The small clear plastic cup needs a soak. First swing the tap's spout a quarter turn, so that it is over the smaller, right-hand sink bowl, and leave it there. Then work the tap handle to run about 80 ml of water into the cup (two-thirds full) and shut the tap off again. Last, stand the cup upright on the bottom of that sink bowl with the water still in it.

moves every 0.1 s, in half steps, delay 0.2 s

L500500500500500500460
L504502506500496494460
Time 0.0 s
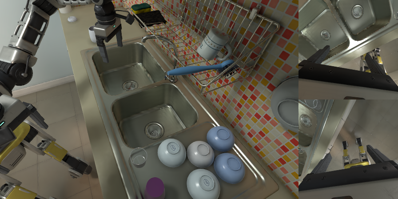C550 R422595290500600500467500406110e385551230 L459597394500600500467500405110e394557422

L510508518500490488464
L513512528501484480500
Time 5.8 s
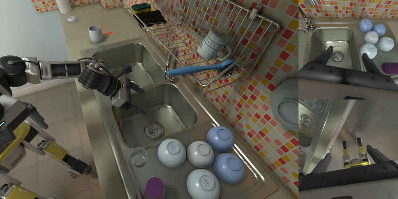C550 R422595291500600500467500406110e385551230 L491623344570571509508504400090e433622397

L472542413500532516500e511514466
L472542413500532516500
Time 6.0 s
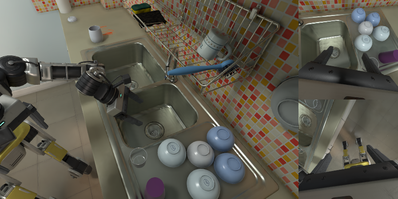C550 R422595290500600500467500406110e385551230 L488627335566575501496504400090e434624393

L472542413498534518500
L472540417498532516500
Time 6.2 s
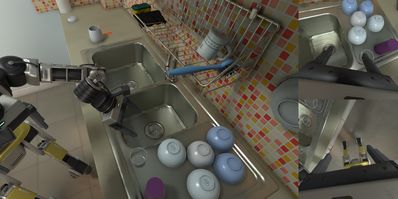C550 R422595290500600500467500406110e385551230 L485632325561579493484504401090e435626389

L476534431500526514500
L481526447500520510500
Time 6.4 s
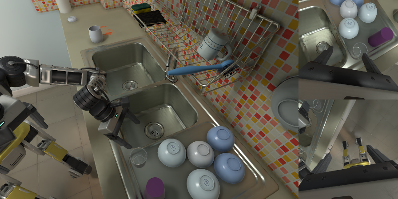C550 R422595291500600500467500406110e385551230 L482636316555582485472502404090e436628384

L489514472
L496506492
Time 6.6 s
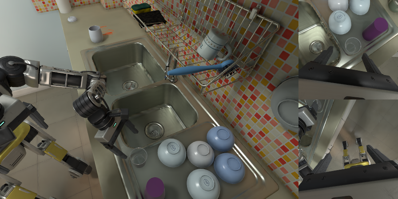C550 R422595290500600500467500406110e385551230 L480639310550585481465501406090e436629381

hold
hold
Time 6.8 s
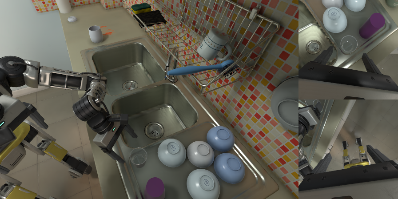C550 R422595291500600500467500406110e385551230 L480640309550585481464500407090e436629380

hold
hold
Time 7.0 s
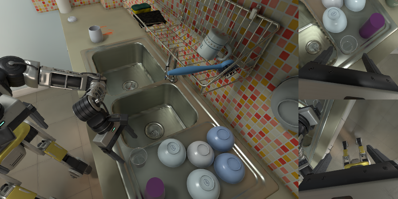C550 R422595290500600500467500406110e385551230 L480640309550585481464500407090e436629380

Le506478516
Le511456526
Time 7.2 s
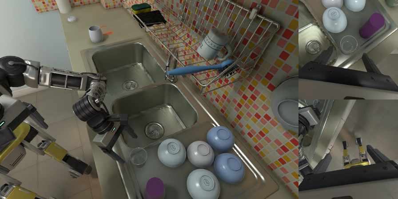C550 R422595290500600500467500406110e385551230 L480640309550585481464500407090e436629380

Le513446528
L500500500500502502500e511448526
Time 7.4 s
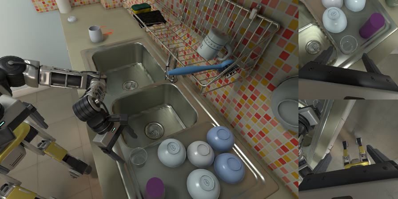C550 R422595291500600500467500406110e385551230 L480640309550585481464500407090e437625383

Le509448522
Le507448520
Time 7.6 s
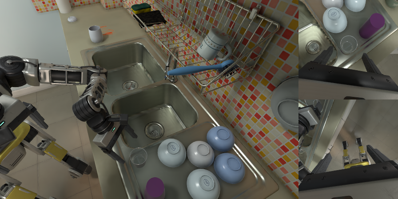C550 R422595290500600500467500406110e385551230 L480640309549585481463500407090e439619386

Le506458512
hold
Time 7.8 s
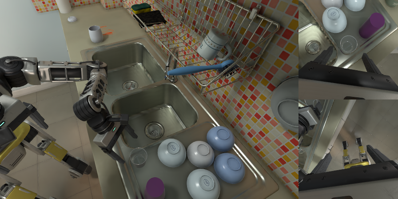C550 R422595290500600500467500406110e385551230 L480640309549585481463500407090e439614388

hold
hold
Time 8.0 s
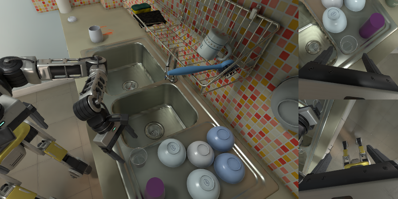C550 R422595290500600500467500406110e385552230 L480640309549585481463500407090e440611389

L512522494
L526544489
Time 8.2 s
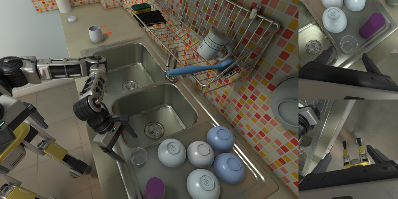C550 R422595291500600500467500406110e385552230 L480640309549585481463500407090e440611389

L536560485
L538564485
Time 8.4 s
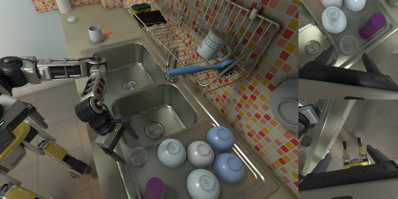C550 R422595291500600500467500406110e385552230 L482644308549585481463500407090e440613388

L534560487
L528548489498500498500
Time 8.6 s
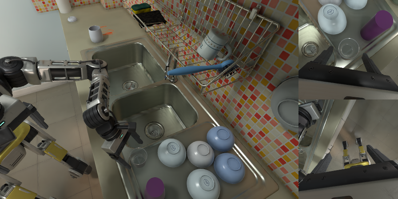C550 R422595291500600500467500406110e385552230 L487651307549585481463500407090e440616386

L516528492
hold
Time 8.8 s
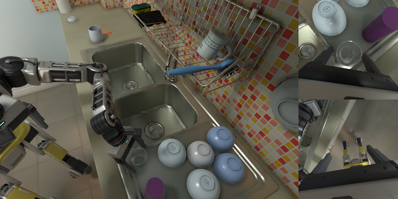C550 R422595290500600500467500406110e385552230 L490657305549585480463500407090e439618384

hold
L500498500500500500466
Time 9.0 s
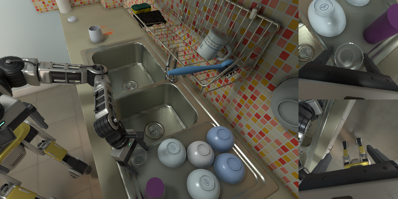C550 R422595290500600500467500406110e385552230 L491658305549585480463500407090e439619384

hold
hold
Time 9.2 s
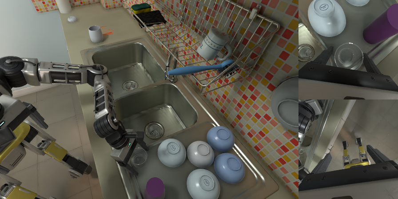C550 R422595291500600500467500406110e385552230 L490658305549585480463500407083e439619384

hold
L500496500
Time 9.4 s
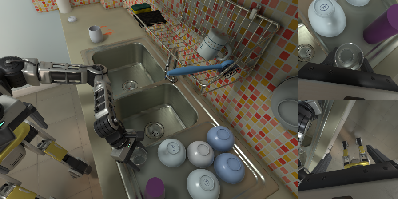C550 R422595290500600500467500406110e385552230 L491658305549585480463500407061e439619384

L500474500
L500450500e508472498
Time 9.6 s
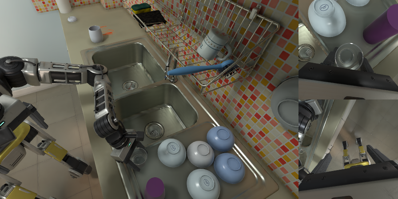C550 R422595290500600500467500406110e385552230 L491658305549585480463500407060e439619384

L500442502
L500448502
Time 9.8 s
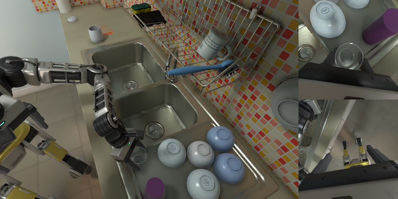C550 R422595291500600500467500406110e385551230 L491652305549585480463500407060e440616384

L500468500
hold
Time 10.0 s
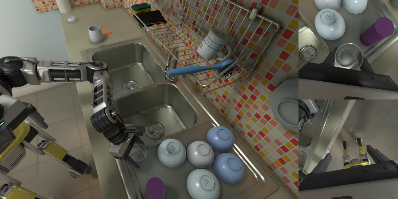C550 R422595290500600500467500406110e385551230 L490647305549585480463500407060e441614384

hold
hold
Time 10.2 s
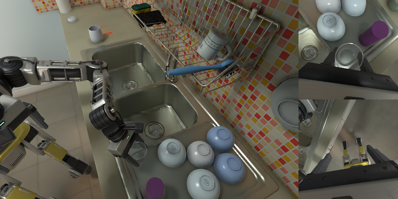C550 R422595290500600500467500406110e385551230 L490645305549585480463500407060e441613383

L507500526500490500500
L517500554500482500500
